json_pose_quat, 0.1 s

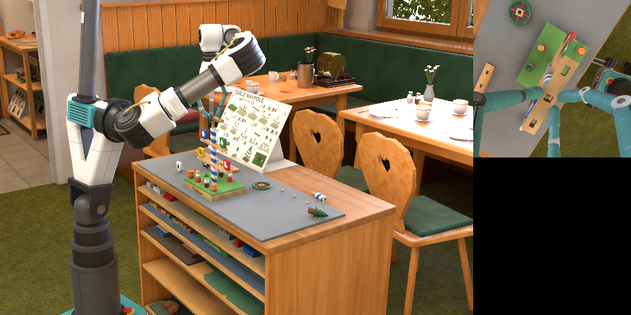R 485 -91 1057, 1 0 -100, -98 20 -1, 19, tips 0 -19 200, 10 9 198, -11 10 198. Base. Camera -986 -1655 1628, 68 66 -32, 70 -72 0
{"arm": {"position": [0.485, -0.091, 1.057], "rotation": [0.002, -0.634, 0.773, -0.004], "gripper": 0.019, "thumb": [0.000, -0.019, 0.200], "index": [0.010, 0.009, 0.198], "middle": [-0.011, 0.010, 0.198]}, "base": [0.000, 0.000, 0.000]}

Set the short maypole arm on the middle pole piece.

{"arm": {"position": [0.485, -0.091, 1.052], "rotation": [0.006, -0.634, 0.773, -0.009], "gripper": 0.004, "thumb": [0.000, -0.012, 0.198], "index": [0.008, 0.004, 0.197], "middle": [-0.010, 0.005, 0.197]}}
